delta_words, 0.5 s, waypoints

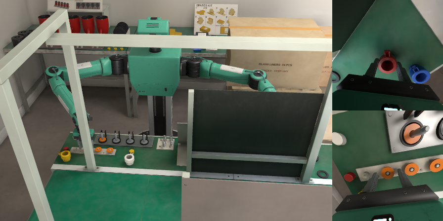R -487 1260 1484, -1 100 0, 100 1 -9, 58. L 613 1250 1388, 0 100 0, -48 0 88, 52. Base. Camera 1293, -1 56 83, 100 2 0

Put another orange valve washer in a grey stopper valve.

R down 7 tipnear 1 close 40 L right 0 tipaway 0 close 10 B500500500
